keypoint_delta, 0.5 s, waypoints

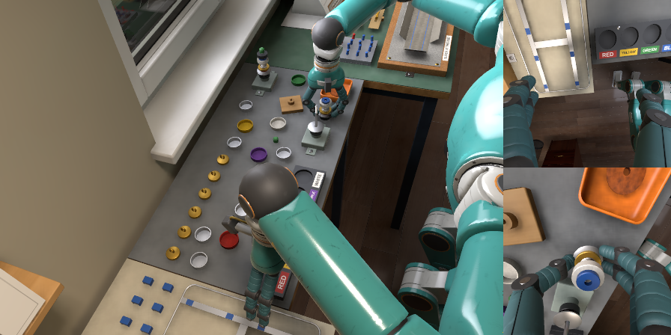R 111 809 853, 0 100 0, 100 0 0, 29, tips 0 -23 145, 12 23 146, -12 23 146. L -24 659 311, 0 100 0, 50 0 86, 126, tips 0 75 145, 12 -74 147, -12 -74 147. Base. Camera 834, -8 77 64, 99 11 0

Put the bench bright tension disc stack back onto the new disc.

R497438493514500499485499499t500512496i500489497m500490497 L500500500 B500500500
